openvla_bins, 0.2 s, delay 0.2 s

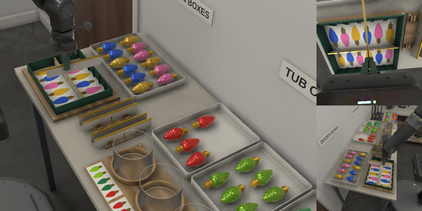R -325 -139 1439, -7 77 64, 53 57 -63, 2. Base. Camera 1722, 4 -75 -66

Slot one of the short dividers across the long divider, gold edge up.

107 114 148 127 127 128 1 128 128 128
